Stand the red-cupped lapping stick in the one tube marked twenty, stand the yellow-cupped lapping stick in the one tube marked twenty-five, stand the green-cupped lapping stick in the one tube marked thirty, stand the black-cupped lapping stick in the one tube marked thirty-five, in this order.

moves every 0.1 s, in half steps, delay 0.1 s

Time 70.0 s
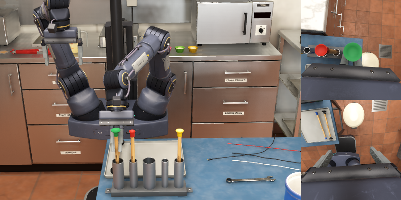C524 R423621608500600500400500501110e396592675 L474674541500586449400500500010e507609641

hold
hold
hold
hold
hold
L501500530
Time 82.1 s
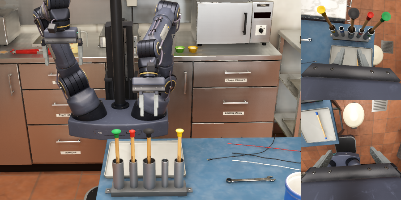C524 R424621608500600500400500501110e396592675 L500656571500586448400500500036e519590676

hold
hold
hold
hold
hold
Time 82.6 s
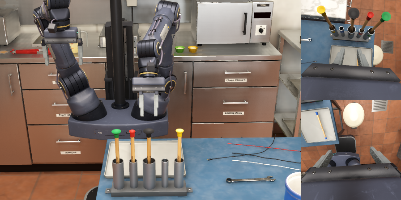C524 R424621608500600500400500501110e396592675 L500656571500586448400500500036e519590676

done
